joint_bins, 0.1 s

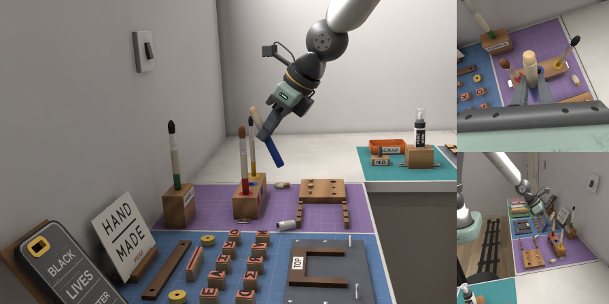R joints 40 23 18 120 -13 3 1, 556 -217 169, 57 -16 -80, -25 -97 1, 15. Torso joints 518. Base. Camera 442 718 374, 20 -95 -25, -98 -19 -7

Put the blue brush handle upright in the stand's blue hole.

118 135 116 132 136 94 126 1 128 128 128 128
